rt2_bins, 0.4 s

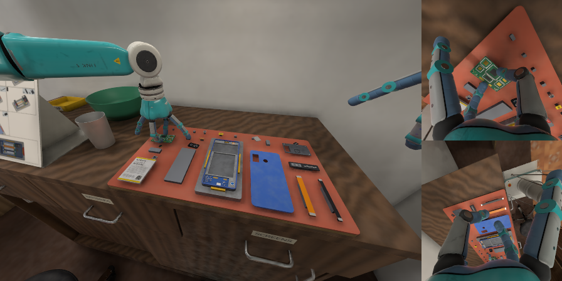R 362 -218 186, 1 1 -100, -46 89 0, 16, tips 0 -15 123, 96 0 109, 0 15 123, -96 0 109. L 488 251 32, 0 1 -100, 100 9 0, 27, tips 0 20 123, 85 0 117, 0 -20 123, -84 0 117. Base. Camera 161 19 291, 78 18 -60, 22 -98 0

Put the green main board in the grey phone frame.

0 128 128 128 128 128 128 222 128 128 128 128 128 128 128 128 128 128 128 128 126 106 144 128 128 126 230 128 126 127 123 128 130 128 131 126 133 128 130 128 128 128
